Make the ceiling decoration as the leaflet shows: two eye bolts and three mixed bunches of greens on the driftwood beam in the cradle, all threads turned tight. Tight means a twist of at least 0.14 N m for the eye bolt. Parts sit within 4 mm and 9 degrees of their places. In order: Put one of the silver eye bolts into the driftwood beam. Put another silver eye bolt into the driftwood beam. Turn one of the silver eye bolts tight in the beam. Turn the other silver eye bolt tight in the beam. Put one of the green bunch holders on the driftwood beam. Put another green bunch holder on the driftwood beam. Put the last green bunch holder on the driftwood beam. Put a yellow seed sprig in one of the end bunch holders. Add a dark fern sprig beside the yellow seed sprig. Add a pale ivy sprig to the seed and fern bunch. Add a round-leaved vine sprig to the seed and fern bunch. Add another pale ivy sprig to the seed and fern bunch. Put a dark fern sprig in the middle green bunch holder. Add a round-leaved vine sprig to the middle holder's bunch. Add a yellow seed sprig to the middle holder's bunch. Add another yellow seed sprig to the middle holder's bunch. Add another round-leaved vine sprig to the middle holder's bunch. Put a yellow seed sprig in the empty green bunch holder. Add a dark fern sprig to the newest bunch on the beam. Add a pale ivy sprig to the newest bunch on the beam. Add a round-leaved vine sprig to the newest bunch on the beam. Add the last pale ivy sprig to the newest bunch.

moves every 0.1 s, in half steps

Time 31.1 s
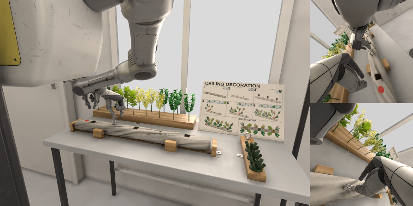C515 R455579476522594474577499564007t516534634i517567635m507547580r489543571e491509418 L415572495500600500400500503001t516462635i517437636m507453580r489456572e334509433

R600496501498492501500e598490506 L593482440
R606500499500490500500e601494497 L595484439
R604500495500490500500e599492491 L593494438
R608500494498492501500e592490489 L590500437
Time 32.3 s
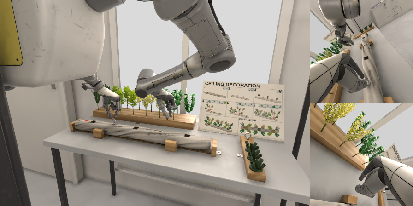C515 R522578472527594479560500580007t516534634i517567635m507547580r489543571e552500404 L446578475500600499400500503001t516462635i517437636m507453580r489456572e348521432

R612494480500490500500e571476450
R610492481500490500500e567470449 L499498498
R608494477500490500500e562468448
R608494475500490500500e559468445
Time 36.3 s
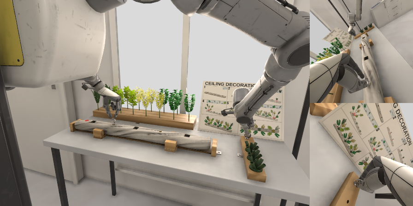C515 R613595451532594488534500594000t518545634i518556635m507547579r489543570e584492363 L447578475500600500400500503001t516462635i517437636m507453580r489456572e348521431

R491468499t502524491i504477490m500500496r500500497
R480446503t502523491m500500497r500500497
R460432508t502522491m500500497r500500497e513450506
R439428513t503522490m500500497r500500497
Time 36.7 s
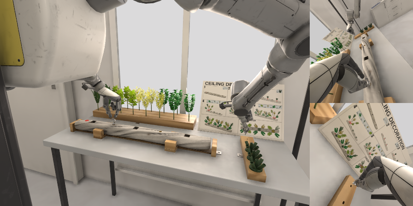C515 R609586452532594489534500594000t518546634i519556636m507547575r489543566e586485362 L447578475500600500400500503001t516462635i517437636m507453580r489456572e348521431

R421432517498502501500t502522490m500500497r500501497
R409442517498504501500t502522490m500500497r500501497
R400450518t502522490m500500497r500501497
R395460515t502522490m500500497e490492533
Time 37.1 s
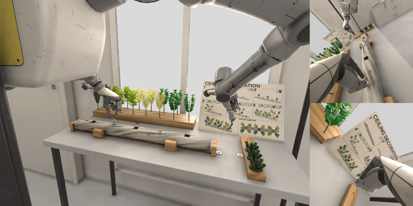C515 R592573456532594488536500593000t518547634i519556636m507548571r489544563e587479365 L447578475500600500400500503001t516462635i517437636m507453580r489456572e348521431

R393464514500502500500t502522490m500501497r500501498e487494541
R392470512500504500500t502522490e482500546
R389476511t502522490r500502499
R391482509498502501500t502522490
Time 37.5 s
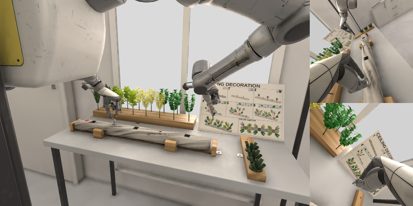C515 R569567459532594488537499593000t518547634i519556636m507549568r489546561e584478372 L447578475500600500400500503001t516462635i517437636m507453580r489456572e348521432

R389486505498502501500t502522490
R388490501t502522491e466526554
R389494498500502500500t502522491e461526558
R391500496500504500500t502522490e457532558
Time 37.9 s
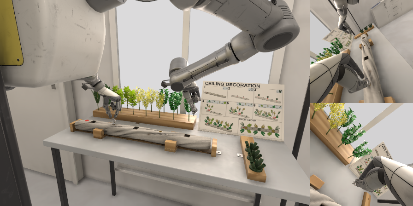C515 R546565460532594487538500592000t518547634i519556636m507549568r489547560e578483382 L447578475500600500400500503001t516462635i517437636m507453580r489456572e348521431

R391506492t502522490e452536557
R390512490t502522490e447540555
R394520486t502522490e443546550
R398528481498502501500t502522490e441550544
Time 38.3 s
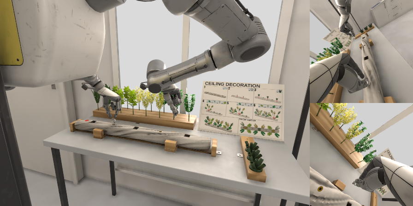C515 R524568458531594487540500592000t518547634i519556636m507549568r489547560e568492393 L446578475500600500400500503001t516462635i517437636m507453580r489456572e348520431

R410538479t502522490e444552534
R427546479t502522490e448548527
R450544484t502522490
R473532490t502522490
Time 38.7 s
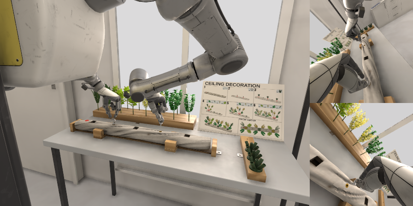C515 R508577454531594486541500591000t518547634i519556636m507549568r489547560e557502398 L446578475500600500400500503001t516462635i517437636m507453580r489456572e348521431

R490518495t502522490
R499508496t502522490
Rt502522490
Rt502522490
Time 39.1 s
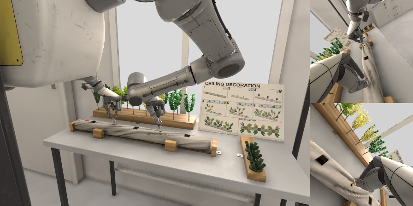C515 R507580454531594486541500591000t518547634i519556636m507549568r489547560e556504398 L446578475500600500400500503001t516462635i517437636m507453580r489456572e348521431

Rt502522490
Rt502522490
Rt502522490
R503498497t502522491
Rt502522491
Rt502522490
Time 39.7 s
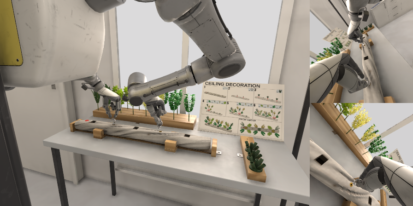C515 R507580454531594486540501591000t518547634i519556636m507549568r489547560e556503398 L446578475500600500400500503001t516462635i517437636m507453580r489456572e348521431

Rt502522490
Rt502522490
R501500497t502522490
R505504496t502522490
